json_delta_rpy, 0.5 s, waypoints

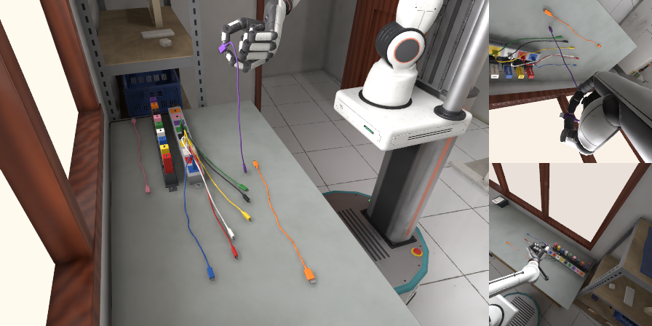R 612 -8 371, 100 7 -7, -10 73 -68, 1, tips 24 49 156, 29 79 157, 9 64 89, -14 61 80, -31 60 72. Base. Camera 825 821 651, -25 -76 -61, -95 31 0

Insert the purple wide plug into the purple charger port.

{"arm": {"position": {"x": -7.2, "y": 29.7, "z": 36.4}, "rotation": {"roll": -0.4, "pitch": -0.7, "yaw": 0.7}, "grip": 0.00, "thumb": {"thumb_x": 1.5, "thumb_y": 14.2, "thumb_z": -6.6}, "index": {"index_x": 0.0, "index_y": -13.0, "index_z": -8.0}, "middle": {"middle_x": 0.0, "middle_y": 0.0, "middle_z": -0.1}, "ring": {"ring_x": -0.2, "ring_y": 0.2, "ring_z": -0.5}, "little": {"little_x": 0.5, "little_y": 0.1, "little_z": 0.2}}}
